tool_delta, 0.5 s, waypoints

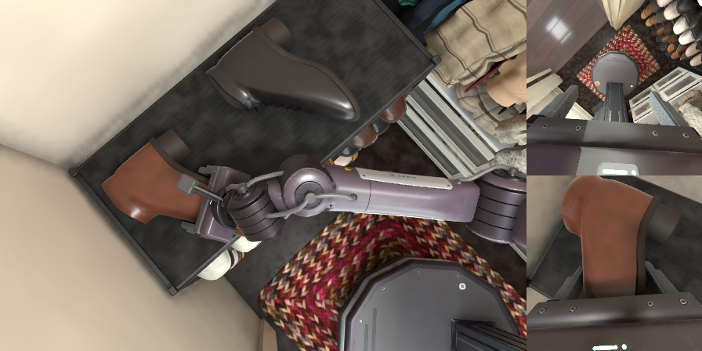R -118 944 72, -51 85 15, 29 0 96, 87. L 191 742 -328, 0 100 0, 7 0 100, 110. Camera 1912, -1 99 12, 100 1 0

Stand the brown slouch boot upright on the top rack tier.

R480505478500500499486 L501500500500500500500
